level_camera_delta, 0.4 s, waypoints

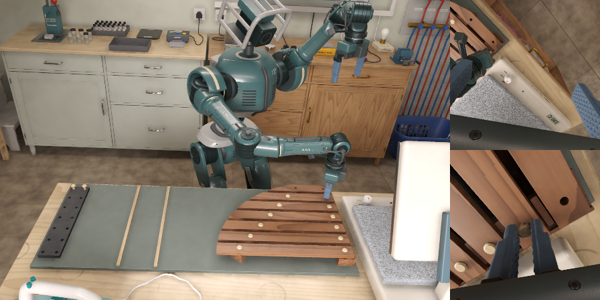R 412 877 1087, 0 100 0, 36 0 93, 15. L 442 501 1264, 0 100 0, 81 0 59, 110. Base. Camera 952, 3 55 84, 100 -5 0

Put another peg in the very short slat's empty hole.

R500501500500500500511 L500500500 B500500500
